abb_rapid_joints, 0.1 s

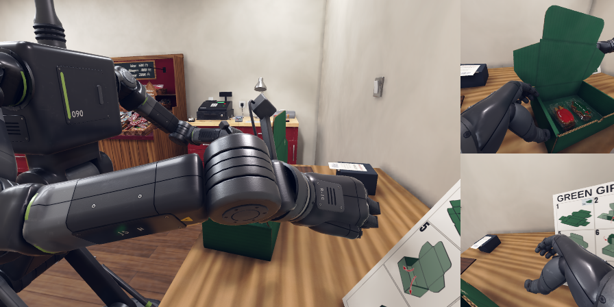R joints 52 31 -29 63 84 -51 16, 661 -193 1006, 7 79 -61, 100 -3 8, 63, tips 15 8 124, 21 85 125, 4 86 125, -13 86 122, -27 85 110. L joints 31 41 -39 97 72 -34 25, 516 104 925, 3 -72 -69, -97 16 -21, 75, tips 13 -2 124, 22 -93 126, 4 -91 125, -12 -91 121, -27 -92 108. Torso joints 340. Base. Camera 578 -570 1189, -19 95 -25, 98 19 -2
T_ROB_R: MoveAbsJ [51.5,31.1,-29.5,63.3,83.9,-51.0,16.1], vmax, fine, tool0;
T_ROB_R: g_MoveTo 62.8;
T_ROB_R: Set_thumb [15.1,7.7,124.5];
T_ROB_R: Set_index [21.0,85.0,125.4];
T_ROB_R: Set_middle [4.3,85.8,125.1];
T_ROB_R: Set_ring [-12.5,85.9,122.0];
T_ROB_R: Set_little [-26.8,84.8,110.4];
T_ROB_L: MoveAbsJ [30.9,41.0,-39.5,97.2,72.4,-34.2,25.0], vmax, fine, tool0;
T_ROB_L: g_MoveTo 74.6;
T_ROB_L: Set_thumb [13.1,-2.4,124.2];
T_ROB_L: Set_index [22.5,-92.6,125.9];
T_ROB_L: Set_middle [4.0,-91.4,125.1];
T_ROB_L: Set_ring [-12.2,-91.2,121.4];
T_ROB_L: Set_little [-27.0,-91.6,108.3];
Set_torso [340.1];
Set_base [0.0,0.0,0.0];

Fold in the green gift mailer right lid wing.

T_ROB_R: MoveAbsJ [51.6,31.0,-29.5,63.2,83.9,-51.1,16.1], vmax, fine, tool0;
T_ROB_R: g_MoveTo 63.0;
T_ROB_R: Set_thumb [15.0,7.7,124.5];
T_ROB_R: Set_index [21.0,84.7,125.3];
T_ROB_R: Set_middle [4.3,85.1,125.1];
T_ROB_R: Set_ring [-12.6,85.7,122.0];
T_ROB_R: Set_little [-27.8,88.0,109.1];
T_ROB_L: MoveAbsJ [27.9,39.7,-38.0,100.4,59.1,-34.7,37.8], vmax, fine, tool0;
T_ROB_L: g_MoveTo 71.1;
T_ROB_L: Set_thumb [15.1,-6.4,124.2];
T_ROB_L: Set_index [19.5,-92.6,124.9];
T_ROB_L: Set_middle [4.0,-90.4,125.1];
T_ROB_L: Set_ring [-12.2,-91.3,121.4];
T_ROB_L: Set_little [-27.2,-93.4,108.3];
Set_base [0.1,0.0,0.0];
